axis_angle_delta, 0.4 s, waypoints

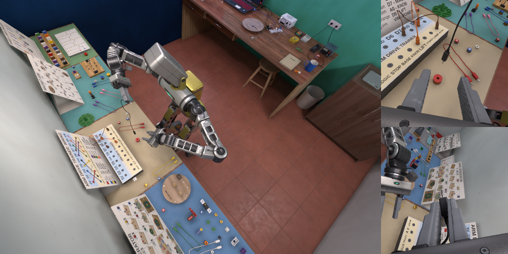R 389 20 483, 25 91 -35, 56 16 81, 11. L 382 124 206, 36 -77 -53, -91 -42 0, 40. Base. Camera 517 623 1245, -34 -32 -88, -78 62 8

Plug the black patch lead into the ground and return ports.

right position: 0.0 0.0 0.0; gripper: 0.0
left position: 0.0 0.0 0.0
base: 0.0 0.0 0.0
